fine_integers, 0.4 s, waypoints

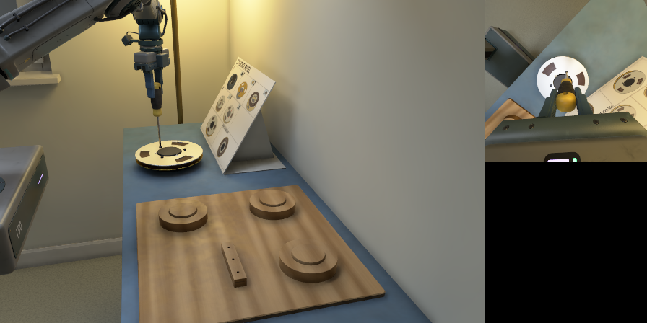R 434 516 1017, 1 1 -100, 61 79 1, 31. Base. Camera 379 -727 1320, 23 89 -40, 97 -25 0
43356,51571,101663,10200,29673,123,3122,0,0,0

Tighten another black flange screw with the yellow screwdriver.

43303,51828,101338,22093,22291,108,2159,-4,2,1
